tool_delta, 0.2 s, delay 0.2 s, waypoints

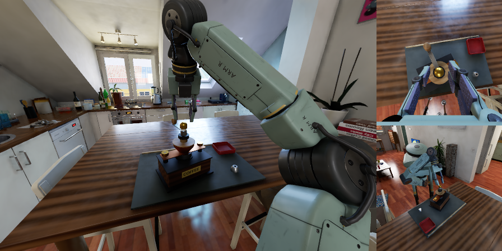R -16 103 420, -4 88 47, 100 0 9, 41. Base. Head 13 19. Camera 352, 0 32 95, 100 0 0

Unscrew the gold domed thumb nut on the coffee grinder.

R488500518494502511500 B500500500
